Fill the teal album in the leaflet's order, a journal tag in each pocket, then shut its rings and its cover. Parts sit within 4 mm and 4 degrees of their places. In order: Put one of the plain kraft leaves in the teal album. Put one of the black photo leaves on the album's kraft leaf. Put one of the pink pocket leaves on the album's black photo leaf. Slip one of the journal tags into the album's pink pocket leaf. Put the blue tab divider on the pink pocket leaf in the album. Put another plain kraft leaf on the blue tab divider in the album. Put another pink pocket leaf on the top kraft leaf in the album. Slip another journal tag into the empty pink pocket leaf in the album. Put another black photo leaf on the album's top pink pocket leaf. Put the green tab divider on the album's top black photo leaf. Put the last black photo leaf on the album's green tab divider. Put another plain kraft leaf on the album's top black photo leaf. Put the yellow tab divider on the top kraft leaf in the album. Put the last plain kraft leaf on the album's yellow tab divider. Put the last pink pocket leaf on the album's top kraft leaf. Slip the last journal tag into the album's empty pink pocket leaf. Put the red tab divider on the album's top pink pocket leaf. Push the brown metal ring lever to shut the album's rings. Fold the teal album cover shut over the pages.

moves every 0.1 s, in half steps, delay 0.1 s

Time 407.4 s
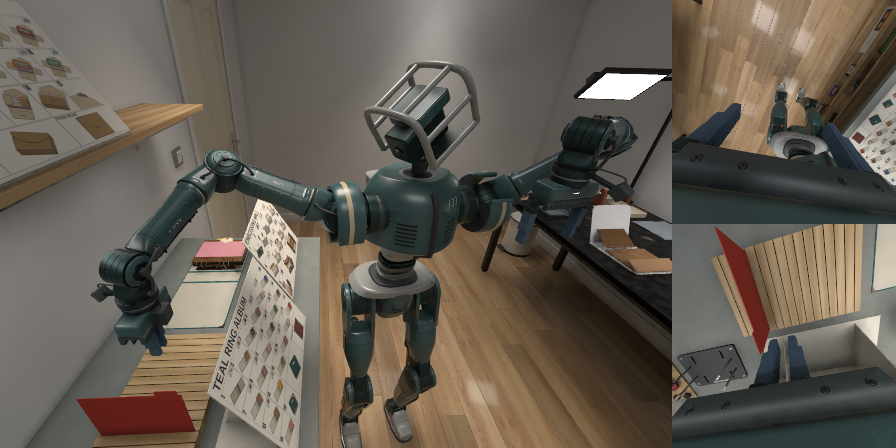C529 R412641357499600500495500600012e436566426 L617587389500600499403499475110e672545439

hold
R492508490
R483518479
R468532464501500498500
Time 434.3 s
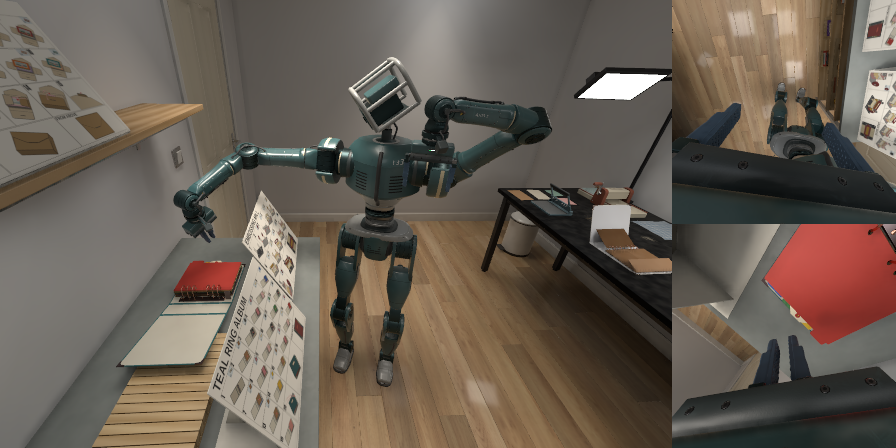C529 R380663505502592539444534424013e418593546 L570587457499600500404499527110e643545473

R442514595522528539500e497520542
R442516595519526541500e499522540
R442516595517526543500
R446516589515524543500
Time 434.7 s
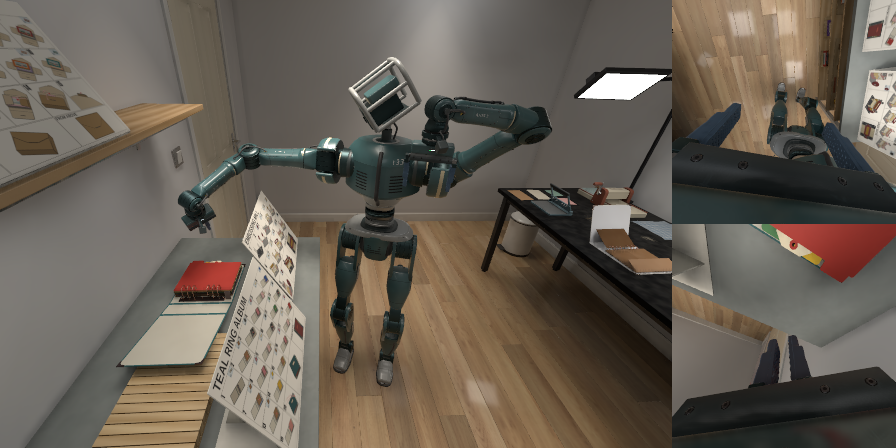C529 R368666525485583554421523443013e418597554 L570587457499600500404499527110e643545473

R449514585513522541500
R457512571510518535500
R469508550506512526500
R482504529505508516500
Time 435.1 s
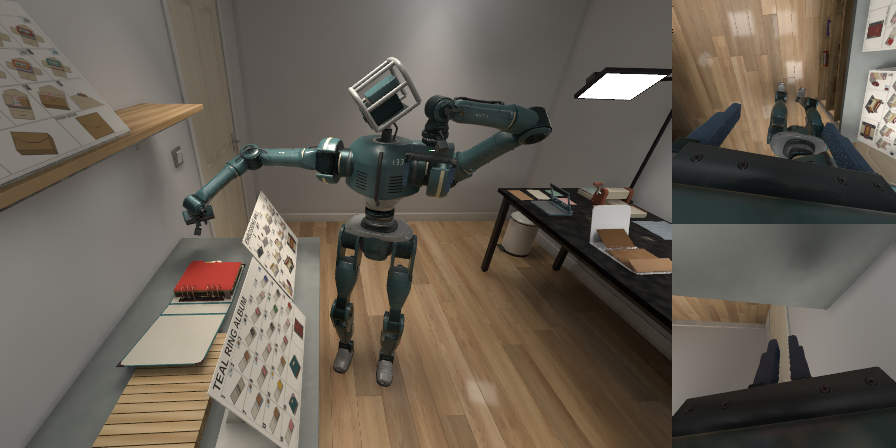C529 R358669542473572564409504458013e418599558 L570587457499600500404499527110e643545473

R493500512
hold
hold
B501500501
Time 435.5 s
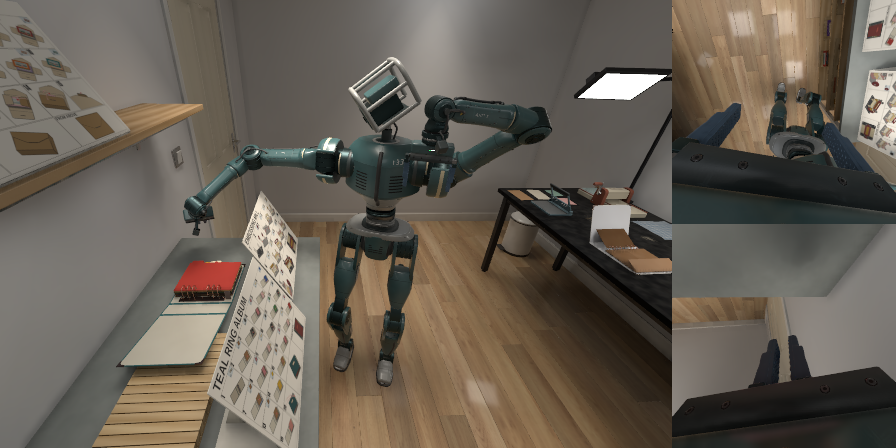C529 R356669544471570566408500460013e418599558 L570587457499600500404499527110e643545473

B506501504
B515504510
B525506518
B535509525
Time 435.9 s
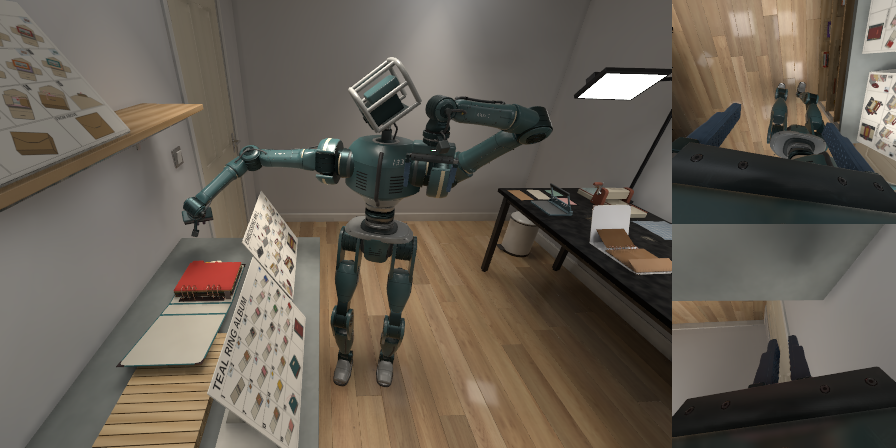C529 R356670537470570565409500458013e418599549 L572586454499600499403500525110e645545470

R500500496 B544511531
B551513536
B557515541
B561517544
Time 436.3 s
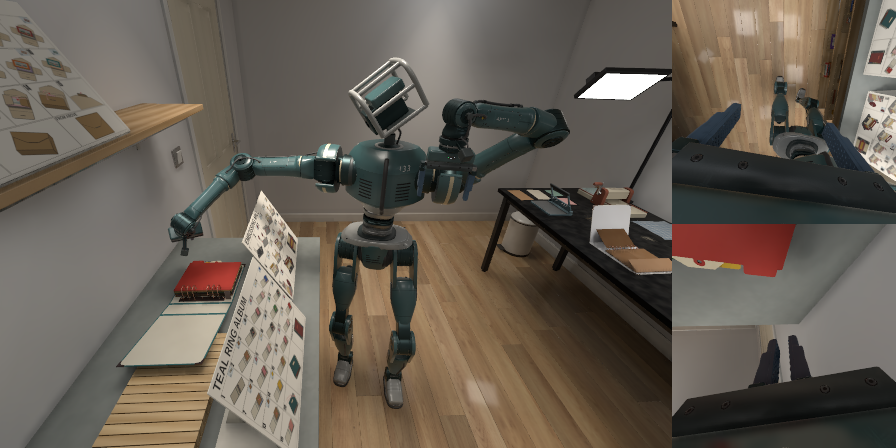C529 R357670496463570562414500449013e418599512 L580587436499600499401500516110e652545458

B564517546
B566518547
B565517547
B562517545
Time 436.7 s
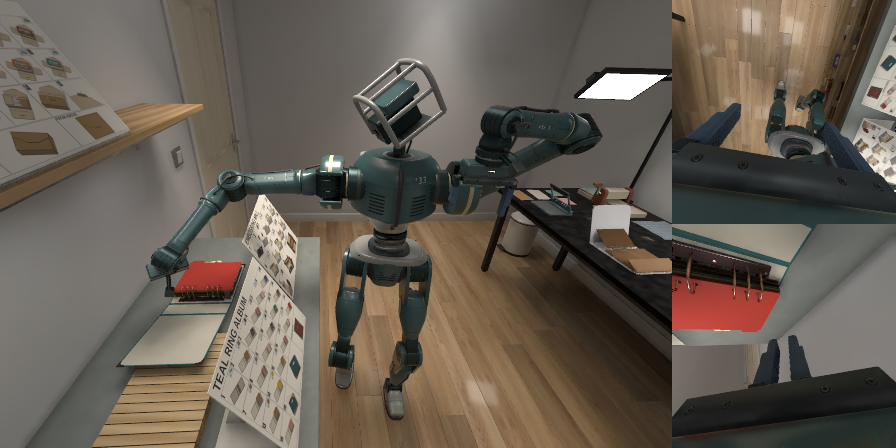C529 R366670441455570556422500438013e423599464 L595587411499600499400499502110e663545443

B557516542
B552514537
B545511532
B537509527
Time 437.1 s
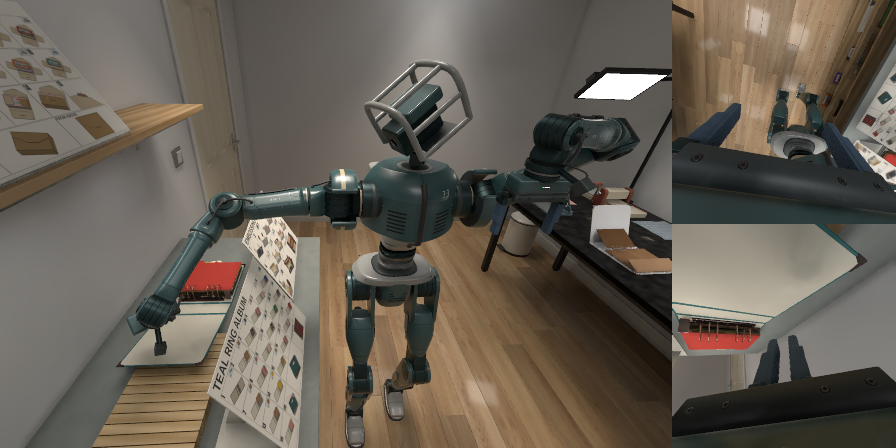C529 R380669394449569550430500429013e433599426 L611587392499600499401499490110e674545433

B527507520
B517504512
hold
hold
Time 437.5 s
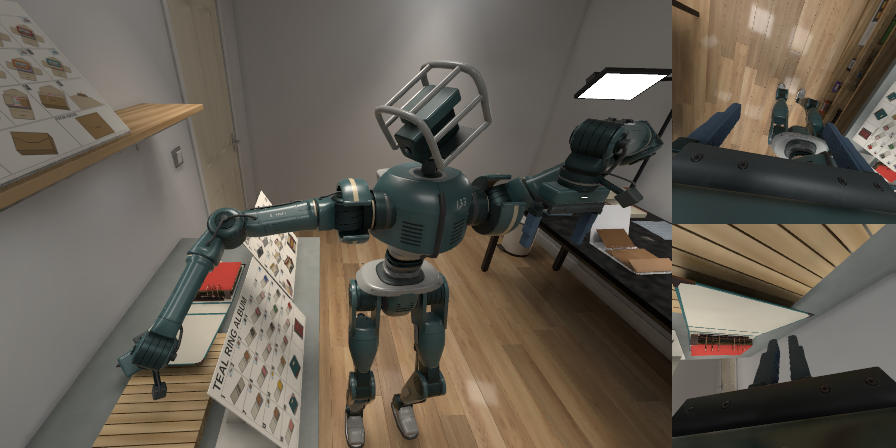C529 R388669374446569548434500425013e438599413 L619587384499600500401499485110e678545429

hold
hold
hold
hold
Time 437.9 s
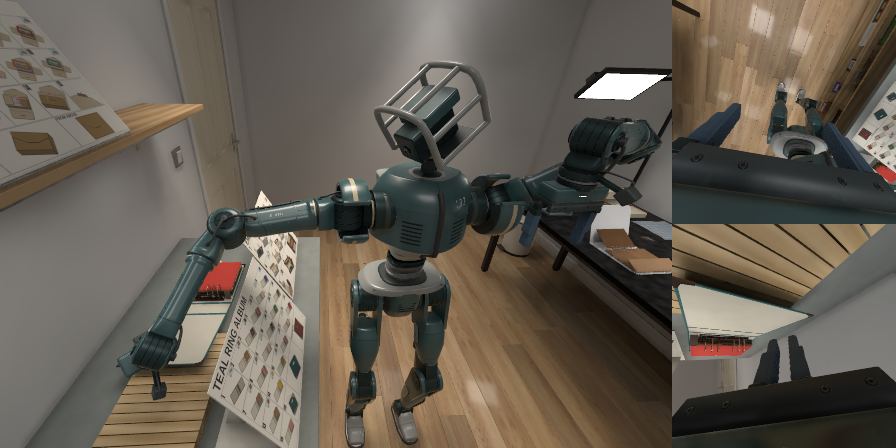C529 R387669375446570548433500425013e438599413 L618587385500600499401499485110e678545430

hold
hold
hold
R500508500500500500486
R501518498
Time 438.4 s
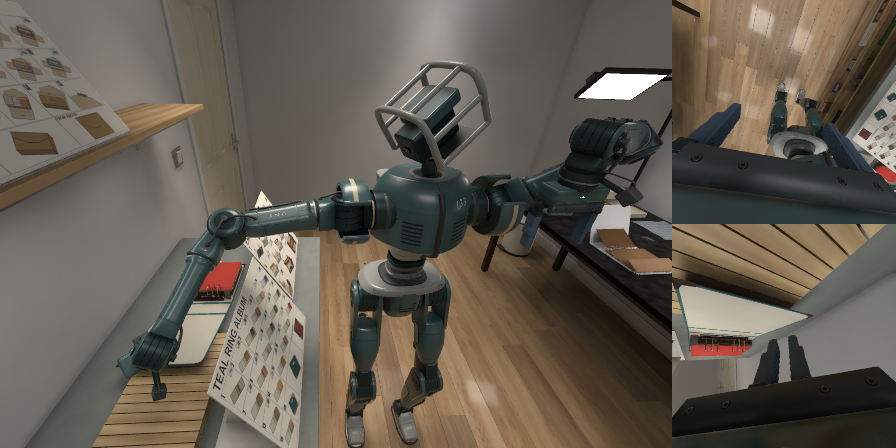C529 R387670375446570548434500425013e438599413 L618587385500600499401499485110e678545430

R501534498
R502546496e510514478
R502554496499500502500e511522476
R502554496
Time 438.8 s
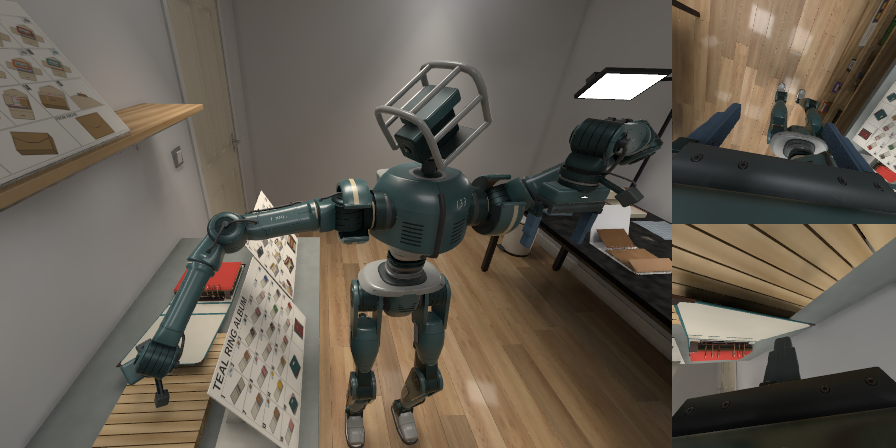C529 R388678374446570548433500425000e440602408 L618587385500600499401499485110e678546430

R501550498
R502544501
R501536503
R500528504
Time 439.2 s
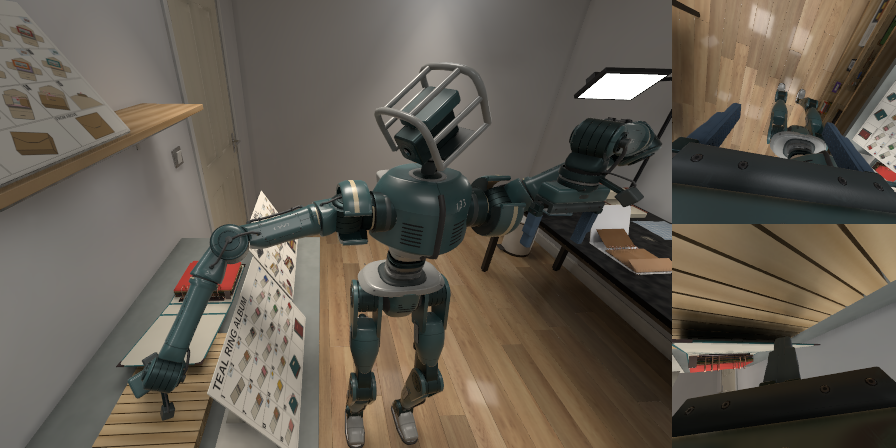C529 R388688374446569548433499425000e442606403 L618587385500600499401499485110e678546430

R500518504
R499512502
hold
R500502500
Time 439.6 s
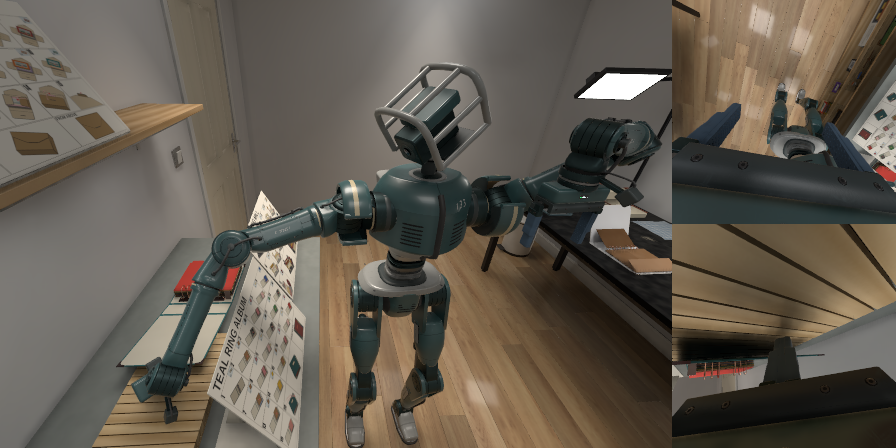C529 R388692375446569548433499425000e443607402 L618587385500600499401499485110e678546430

hold
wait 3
R499500502
hold
hold
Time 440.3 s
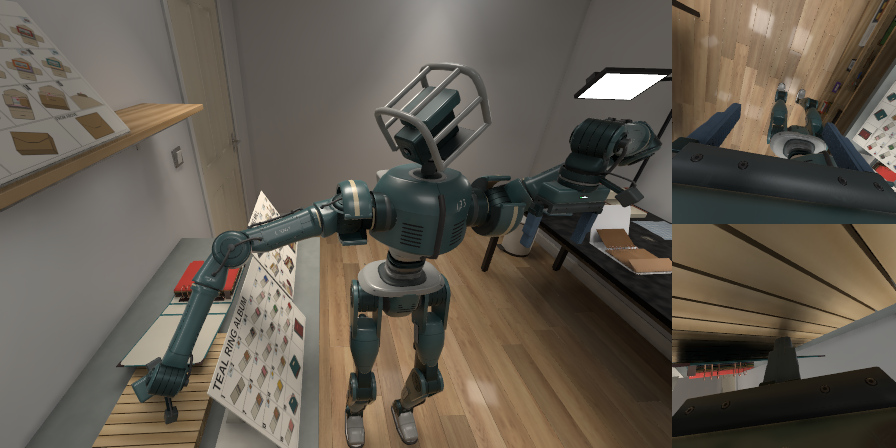C529 R388692375446570547433499425000e443607402 L618587385500600499401499485110e678546430

hold
R499502502
R499502506
R499502511
R500502513
R499502515
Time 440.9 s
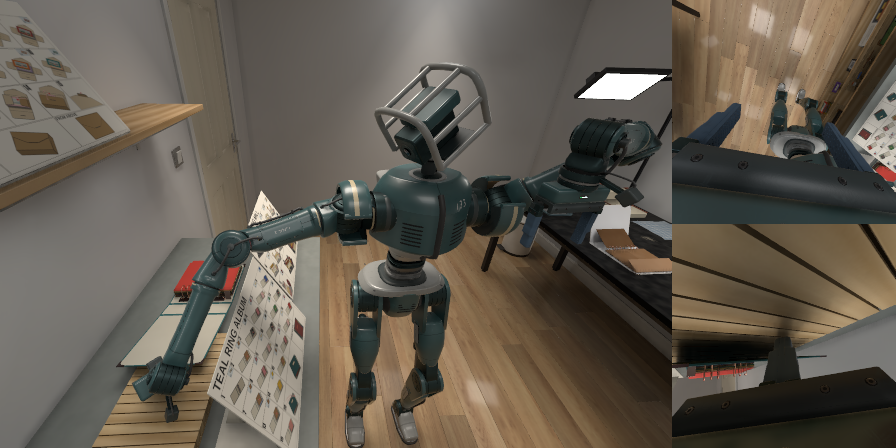C529 R388693376446570547433499425000e442607403 L618587385500600499401499485110e678546430

R500500513
R501494512
R499488511
R499482511500500500500
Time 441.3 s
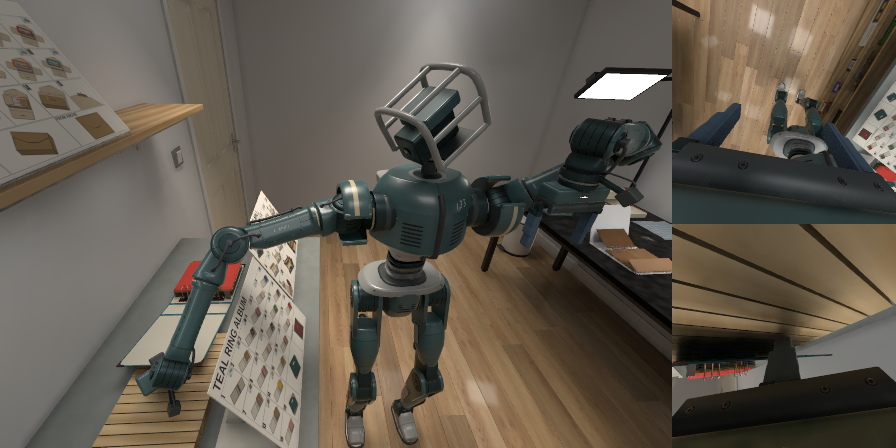C529 R388692379446570547434499425000e440605406 L618587385500600499401499485110e678546430

R500478513
R498474517
R498470521
R498466521
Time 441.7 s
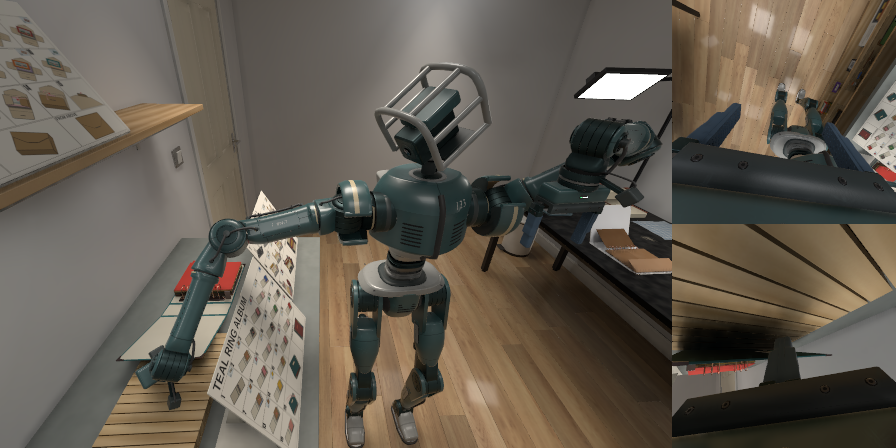C529 R387687381446570547434499425000e438603413 L618587385500600499401499485110e678546430

R498464524
R498460529e488484548
R499458531
R499466527
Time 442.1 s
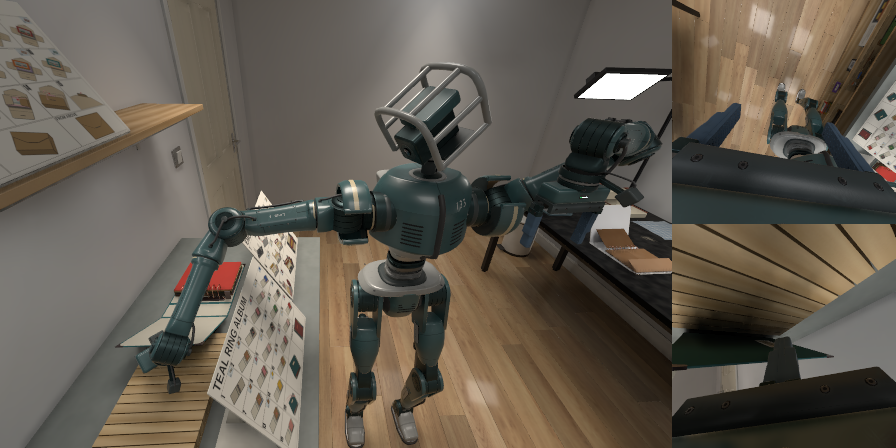C529 R387679387446570547434499425000e435600423 L618586385500600499401499485110e678545430

R499476518
R498486508
hold
R500500500
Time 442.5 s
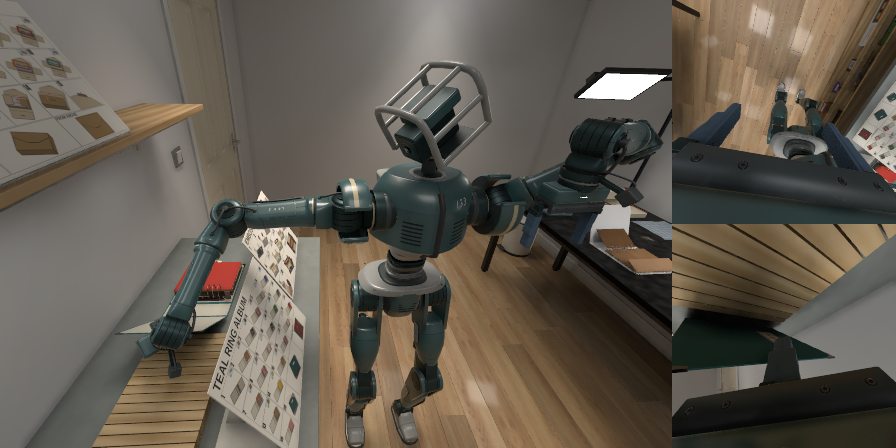C529 R387674390446570547434499425000e435600428 L618587385500600499401499485110e678545430

hold
R500500500
R501492507
R499480518
R499464536
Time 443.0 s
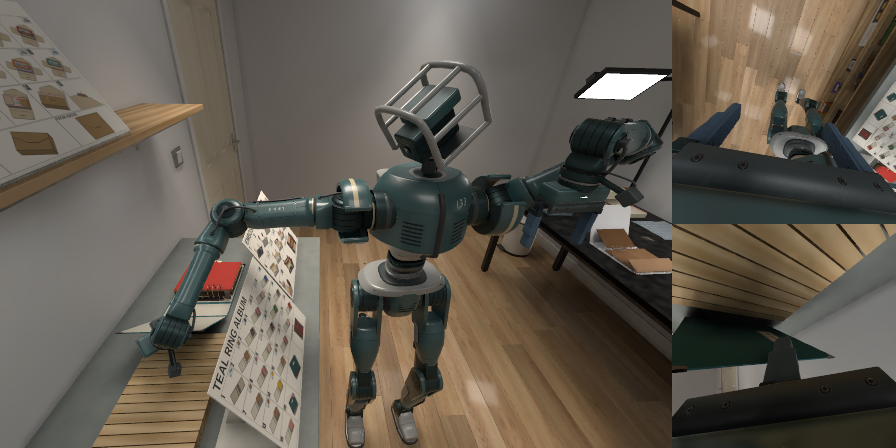C529 R387673391446570547434499425000e435599431 L618587385500600499401499485110e678545430

R497454553
R497450564
R495450572
R495454577
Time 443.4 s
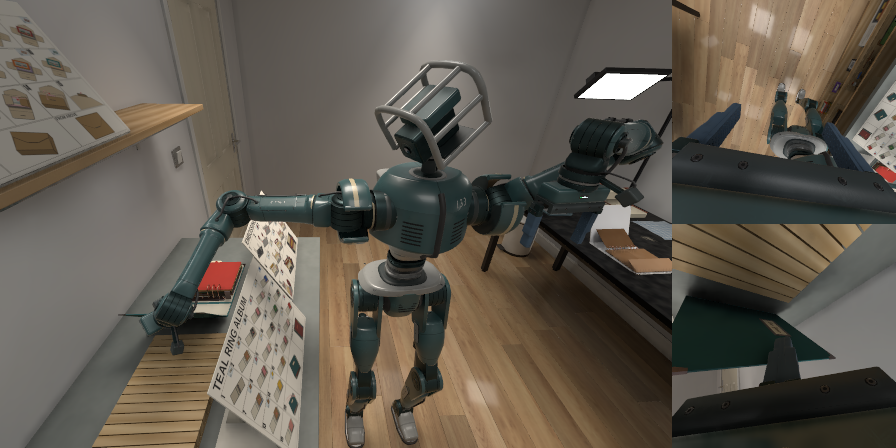C529 R386663402446570547434499425000e435598447 L618587385500600499401499485110e678545430

R495462581e517494582
R495470581e522496578
R496476580
R495484572
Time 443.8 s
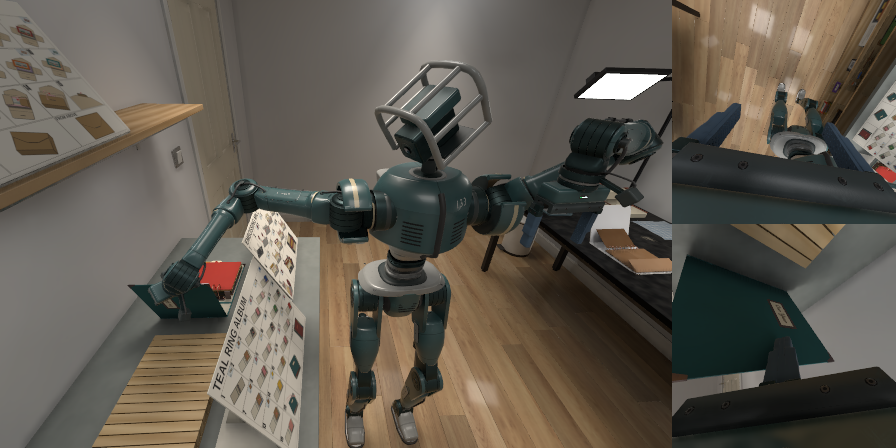C529 R385655420446570547434499425000e440596465 L618587385500600499401500485110e678545430

R497490564
R497494553
R497498544
R497500535e516502529
